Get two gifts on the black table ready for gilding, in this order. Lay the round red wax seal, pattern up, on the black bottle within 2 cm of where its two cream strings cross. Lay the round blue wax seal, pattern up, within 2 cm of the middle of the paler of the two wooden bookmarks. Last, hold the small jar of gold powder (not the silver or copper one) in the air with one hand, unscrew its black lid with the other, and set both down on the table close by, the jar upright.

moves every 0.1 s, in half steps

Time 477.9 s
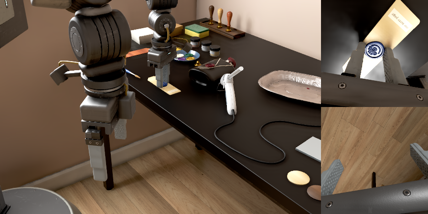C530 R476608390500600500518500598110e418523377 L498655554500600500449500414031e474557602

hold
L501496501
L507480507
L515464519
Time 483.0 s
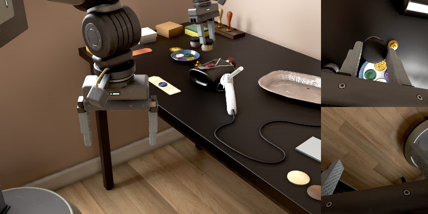C530 R479611406500600500400500491110e424521384 L539635600515597479419500441039e468549615

R504504527500408500500 L478488460500546500500
R504504527500408500500e511500511 L478490460499546501500
R504504527500406500500e513504510 L478488460499546501500e506494489
R505506526501408499500e513500513 L478488463500546500500e506498489
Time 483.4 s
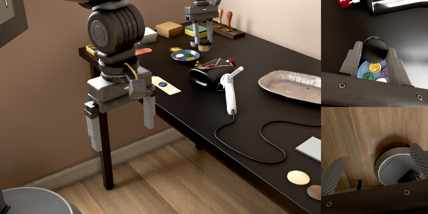C530 R480611411500600500428500431110e427521387 L535633592507597475404499471039e468546613

R505506526501408499500e511498514 L478488463500546500500
R504504527500408500500e513504513 L478488463500546500500
R504504527500408500500 L475488463500546500500e507490479
R505504526500408500500 L476488462500546500500
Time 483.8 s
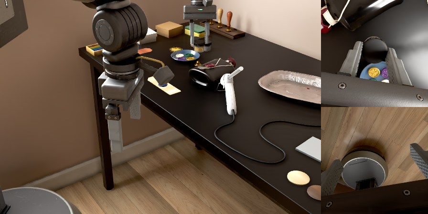C530 R481613417500600500486500401110e430521390 L530630584499597474400500504039e470544610

R504504527500408500500e513504513 L478488463499546501500
R505504531501410496495 L476488464499548501500e510490470
R512510552507426485500 L476488464500546500500e510496470
R522514582515442472489 L478488463500546500500e509488469
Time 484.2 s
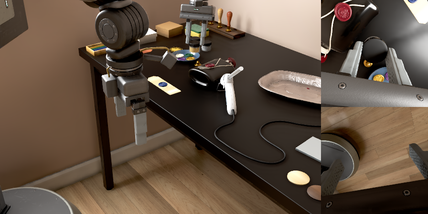C530 R483614424504600502546500411105e431522392 L525628576490596476407500537039e472542604

R527518611525460462500 L478488463500546500500
R531520626533470457493 L476488464500546500500
R531518635539474454500 L476488464500546500500
R531516638543476455493 L478488463500548500500e509492463
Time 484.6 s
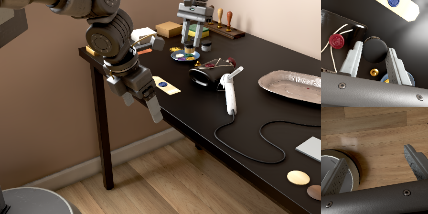C530 R489618450529592526568500426092e432531387 L520626569483597480425500566039e473538598

R529514636544476460500 L479488464500546500500e508492465
R528514638547476460494 L479490464500546500500e505484465
R526512636549476461500 L479490467500546500500
R525510635549476464493e520620514 L478488466500546500500e502488476
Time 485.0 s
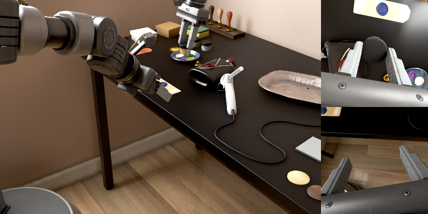C530 R494621475543572555579500438079e435550386 L517624562478597486447500585039e474535590

R524510633551474467500e521626533 L479488467500544500500e502480462
R522510635553474468493e522632551 L482490470500540503500
R522510632554476470500e519636568 L485492473500536503500
R521508630554476472495 L486490474500532500500
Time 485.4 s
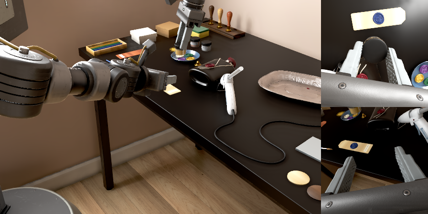C530 R499623506542532585590500456065e440576396 L512621555474596494479500598039e475531583

R521506630551478478500 L488494481500528500500
R522506626544482482500 L489494486500522500500
R524506616528488489500 L492496489500518500500
R524504599 L494496491500514500500
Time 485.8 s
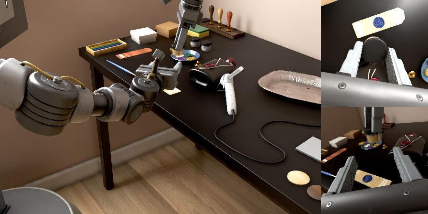C530 R504624532531501595595500469060e443597421 L510620552474596499496500600039e474529578

R522502574 L497498494
R516502551
R508502526
R503500509
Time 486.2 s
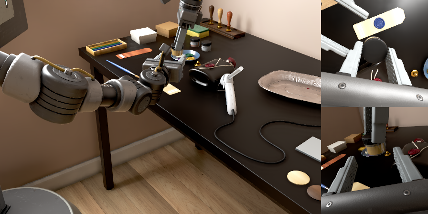C530 R507624543531500595595500469060e445599434 L510620551473596500499500600039e474529577

hold
hold
R505500514500500500497
R511500531500500500492
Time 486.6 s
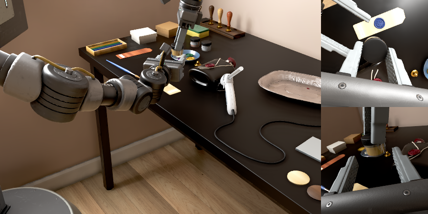C530 R508625545531500595595500469052e445599435 L510620551473596500499500600039e474529577

R515500547
R518500550
R515500541
R510500527
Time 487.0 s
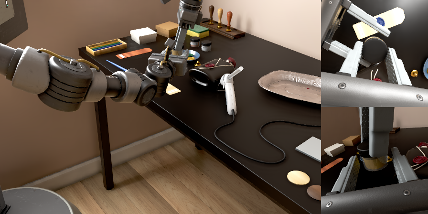C530 R511625554531500595595500469052e445600446 L510620551473596500499500600039e474529577

R504500513 L499498499
R500500506500500500497
R500500500500500500497
R500500500500500500474
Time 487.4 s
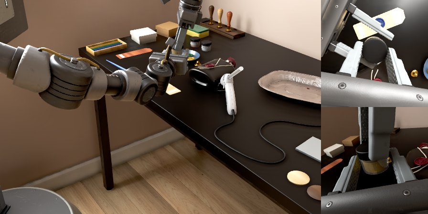C530 R511625555531500595595500469049e445600449 L510620551473596500499500600039e474529578

hold
hold
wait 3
L500500500499500499513
hold
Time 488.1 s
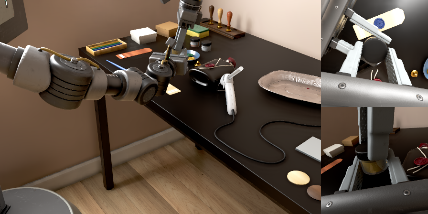C530 R511625555531500595595500469036e445600449 L510620551473596500499500600039e474529578

hold
hold
hold
hold
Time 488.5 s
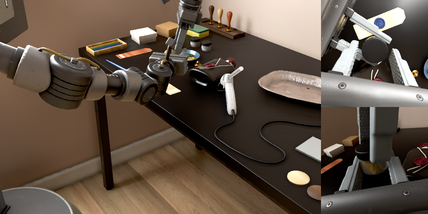C530 R511625555531500595595500469036e445600449 L510620551474596499499500600052e474529578

L500500500501508496500
L500500500500520489500e496494518
L499500499496538476500e492490547
L499502501492558463500e486490578
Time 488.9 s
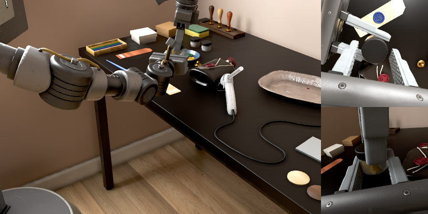C530 R511625555531500595595500469036e445600449 L510620551486599502519501598052e473527582

L499500501491578465500e485492573
L500498500490594479500e491502548
L501498499496602493500
L500500497499606499500e498500507
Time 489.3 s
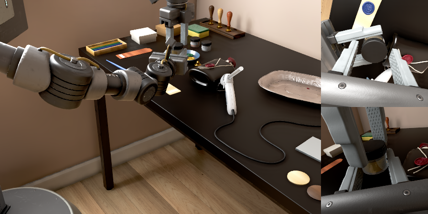C530 R511625555531500595595500469036e445600449 L510620551500600500570500572052e471526593

L499500499500608500500e500504506
L499500501500608500500
L499500501500606500500e500500500
L500498500500608500500
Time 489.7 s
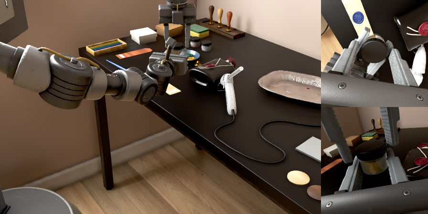C530 R511625555531500595595500469036e445600449 L510620551501600500600499493052e471526593

L501500499500608500500e501504501
L501500499500608500500
L499502501501598501500
L500498500500582500500
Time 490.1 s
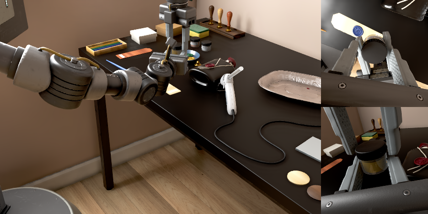C530 R511625555531500595595500469036e445600449 L510620551500600500569500428052e471526593

L499498499500554500477
L499498499500524500500
hold
hold
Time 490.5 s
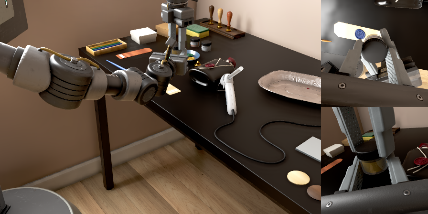C530 R511625555531500595595500469036e445600449 L510620551500600500555500417039e471524592

L500500500500500500500
hold
R500500500500502500500 L500500500500492500500
R500500500500504500500 L500500500500476500500
R501500499500508500500 L500500500500452500500
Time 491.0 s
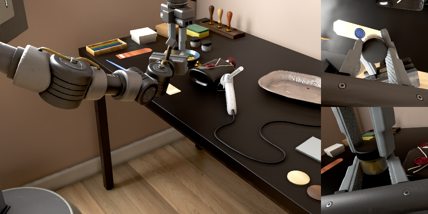C530 R511625555531500595595500469036e445600449 L510620551500600500563500422039e471525592

R501500499500514500500 L500500500500424500500
R504500499500518500500 L500500500500404500500
R504500499500520500500 L500500500499394499500
R503498500500518500500 L500498500499392499500
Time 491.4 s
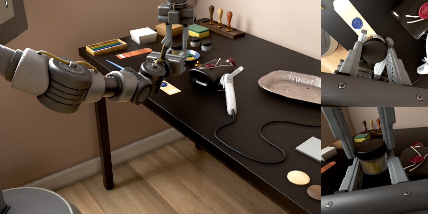C530 R512625555542501591591500458036e444601447 L510620551500600500598500479039e472528594

R501498499501516499500 L500498500500392500500
R501498499503516500500 L501500499499390499500
R501500499501516501500 L501500499499390499500e500506506
R501498499500516500500 L500500500499392499500
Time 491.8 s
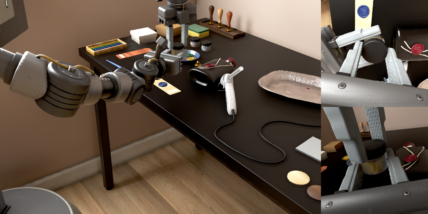C530 R512625555552501585585499448036e443603446 L510620551499600500584500554039e472532595

R501498499503514500500 L500498500499390499500e499498504
R501500499503514500500 L500500500499392499500e497494503
R501498499501516501500 L501498499500392497500
R500498497501516501500 L500498497499390499500e499500504
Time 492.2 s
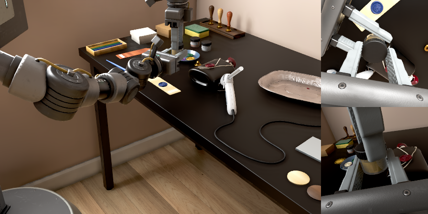C530 R513625554561500579579499439036e442605447 L510620551499600501522500598039e472531595

R500500497501516501500 L500500500499390499500
R501500499501516501500 L500500500500390497500e499498504
R501500499501516501500 L500500500500392497500e499498504
R501498499501516501500 L500498500500392497500e499498504
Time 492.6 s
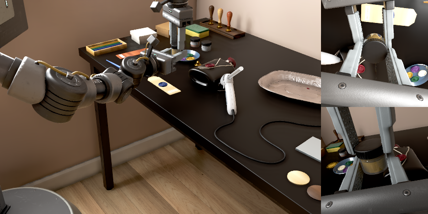C530 R513625554570500572572499430036e440608448 L510620551499600501446499584039e472531595

R500500497501516501500 L500500500499390499500e497496506
R501500499501514501500e497504514 L501500501497390497500
R501498499501516501500 L503500500500390497500e498502507
R501500499501516501500 L501500499500390497500e499496501
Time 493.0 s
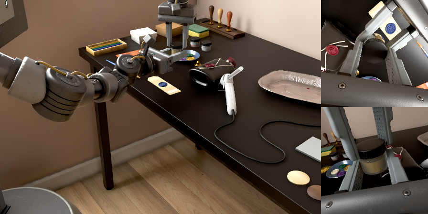C530 R514625554578500563563499422036e439609452 L510620551499600500402499521039e472531595

R500498497501516501500 L500500500500390497500
R500500497501516501500 L500500500500390497500e499498504
R501500499500516503500 L501500501499390499500
R501498499500516503500 L501498501500392497500e499500504
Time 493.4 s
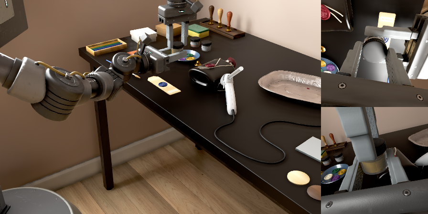C530 R514625554583499555555499417036e437611456 L510619551499600500411500454039e472531595

R500500497501516501500 L500500500500390497500e499498501
R501500496501516501500 L501500499500390497500
R501500496499516501500 L500500500500390497500e500504506
R500500497499514501500 L500500500499400499500e499496501
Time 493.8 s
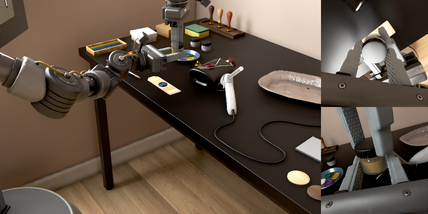C530 R514625553589499546546500411036e435613461 L510619551500600500469500405039e472532595

R499500499501512501500 L500500500499416499500
R499498499501508501500 L500498500500444500500
L500494500500474500500
L500492500
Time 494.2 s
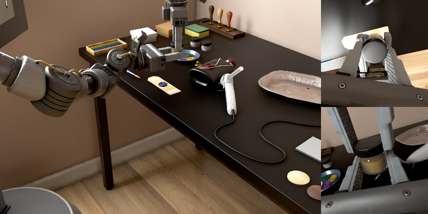C530 R514625553592500540540500408036e434613464 L510619551500600500512500401039e472532596

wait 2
R500500500
hold
L504490504
L508474514
